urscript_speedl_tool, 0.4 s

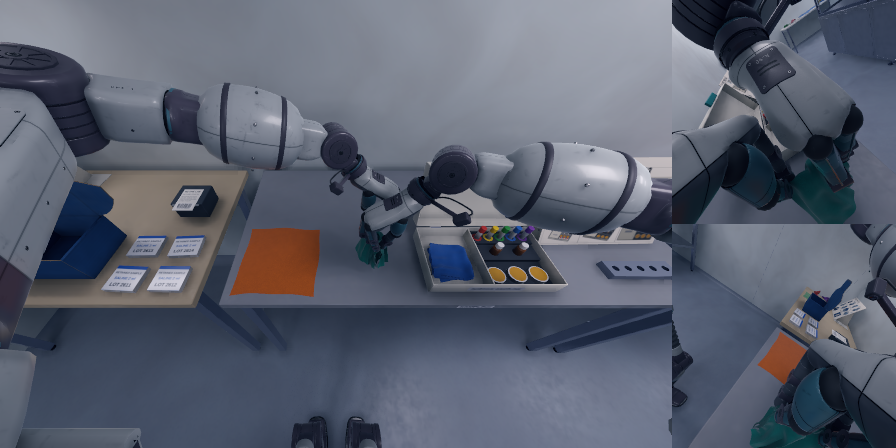R 112 487 338, 1 100 0, -100 1 -1, 0, tips 19 47 154, 28 63 155, 6 63 154. L 116 486 427, 1 100 1, -100 1 0, 0, tips 20 -48 154, 31 -62 155, 6 -62 153. Base. Head 0 50. Camera 671, 0 77 64, 100 0 0

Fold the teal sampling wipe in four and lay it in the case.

speedl(in_tool([-0.003, -0.045, 0.026, 0.00, 0.00, 0.00]), a=5) # right
rq_move(255) # right
set_thumb([0.000, 0.000, 0.000]) # right
set_index([0.000, 0.000, 0.000]) # right
set_middle([0.000, 0.000, 0.000]) # right
speedl(in_tool([-0.003, -0.044, 0.026, 0.00, 0.00, 0.00]), a=5) # left
rq_move(255) # left
set_thumb([0.000, 0.000, 0.000]) # left
set_index([0.000, 0.000, 0.000]) # left
set_middle([0.000, 0.000, 0.000]) # left
set_base([0.000, 0.000, 0.000])
set_head([0.00, 0.00])
